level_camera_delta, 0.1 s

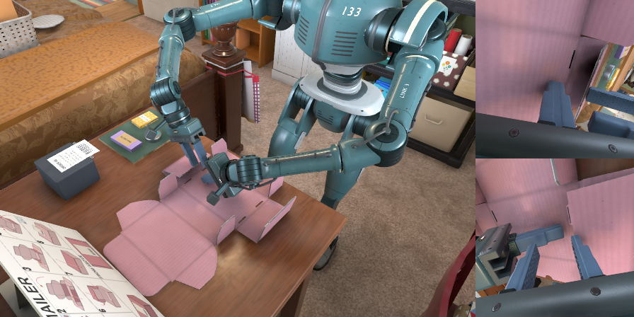R -103 659 696, 37 87 -31, -65 48 59, 44. L -85 708 678, -56 66 51, -49 -75 44, 0. Base. Camera 724, 0 68 73, 100 0 0

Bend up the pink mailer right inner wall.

R497486501500500499500 L500512502499500498500 B500500500
